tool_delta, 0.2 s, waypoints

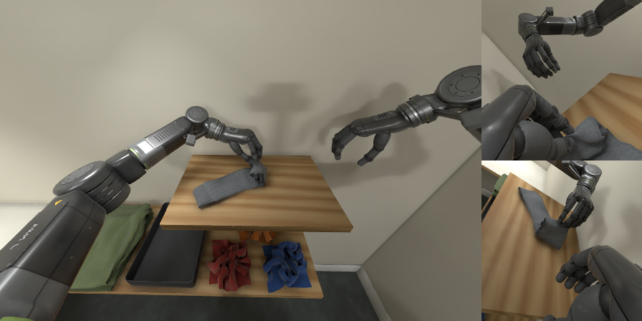R 300 250 363, -12 99 5, -93 -13 34, 44, tips 15 17 125, 21 77 125, 4 76 126, -12 77 122, -28 79 109. L 43 305 426, 51 85 -13, -82 53 22, 0, tips 16 -39 125, 22 -54 127, 3 -53 126, -13 -47 121, -27 -49 109. Base. Head 0 35. Camera 707, 0 58 81, 100 0 0

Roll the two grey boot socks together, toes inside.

R500500500500500500499t500500500i499499500m500500500r500500500l501501500 L500500507502500500500t501475490i498514493m501508496r500500500l500500500 B500500500
